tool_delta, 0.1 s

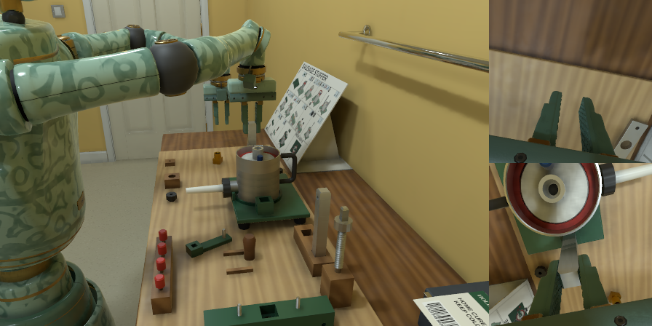R 15 297 913, 0 100 0, -99 0 -16, 20. L -79 371 1223, 0 100 0, 99 0 13, 22. Base. Camera 485, 0 39 92, 100 1 0

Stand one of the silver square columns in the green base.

R500500501500500500512 L500500500 B500500500
